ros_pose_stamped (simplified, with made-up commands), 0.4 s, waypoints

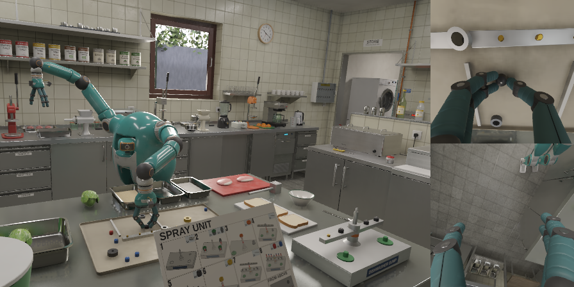R 385 -456 444, 0 0 -100, 0 100 0, 126, tips 0 -75 146, 12 74 147, -12 74 147. L 532 559 23, -4 2 -100, 84 -54 -5, 13, tips 0 16 146, 12 -15 147, -12 -13 147. Base. Camera 1499 1455 640, -84 -50 -19, -52 85 6
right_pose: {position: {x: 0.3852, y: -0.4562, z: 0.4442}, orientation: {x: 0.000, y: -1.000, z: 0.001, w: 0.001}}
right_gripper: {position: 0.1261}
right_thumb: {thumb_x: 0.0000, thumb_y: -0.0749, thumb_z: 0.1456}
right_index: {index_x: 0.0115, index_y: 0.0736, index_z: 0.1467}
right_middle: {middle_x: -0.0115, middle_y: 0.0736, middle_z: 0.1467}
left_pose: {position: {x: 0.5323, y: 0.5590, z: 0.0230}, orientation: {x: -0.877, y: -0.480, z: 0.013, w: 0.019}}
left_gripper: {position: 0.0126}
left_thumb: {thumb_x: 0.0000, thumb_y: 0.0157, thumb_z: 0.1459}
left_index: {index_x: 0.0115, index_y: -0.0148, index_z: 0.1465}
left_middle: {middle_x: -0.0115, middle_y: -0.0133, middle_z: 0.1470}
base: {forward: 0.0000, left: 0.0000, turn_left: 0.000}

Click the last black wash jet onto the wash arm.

right_pose: {position: {x: 0.3854, y: -0.4562, z: 0.4442}, orientation: {x: 0.000, y: -1.000, z: 0.001, w: 0.001}}
left_pose: {position: {x: 0.5322, y: 0.5589, z: 0.0521}, orientation: {x: -0.877, y: -0.480, z: 0.013, w: 0.019}}
left_gripper: {position: 0.0000}
left_thumb: {thumb_x: 0.0000, thumb_y: 0.0072, thumb_z: 0.1428}
left_index: {index_x: 0.0115, index_y: -0.0099, index_z: 0.1452}
left_middle: {middle_x: -0.0115, middle_y: -0.0088, middle_z: 0.1450}
base: {forward: -0.0001, left: 0.0000, turn_left: 0.000}
